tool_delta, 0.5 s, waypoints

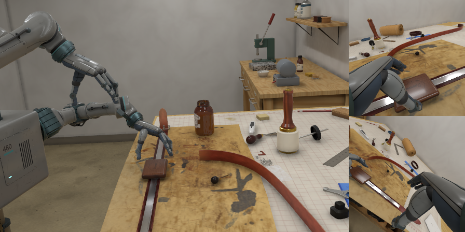R -230 237 1017, 0 100 0, 100 0 2, 93, tips 15 -10 122, 21 103 119, 4 105 123, -13 105 119, -28 101 98. L -108 511 1281, 5 86 -51, -100 7 2, 93, tips 15 9 122, 21 -103 119, 4 -104 123, -12 -104 120, -28 -99 100. Camera 581, -2 28 96, 100 8 0

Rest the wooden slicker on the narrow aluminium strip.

R500500500 L506473429500500500500t500500500i500499500m500500500r500500500l500499499
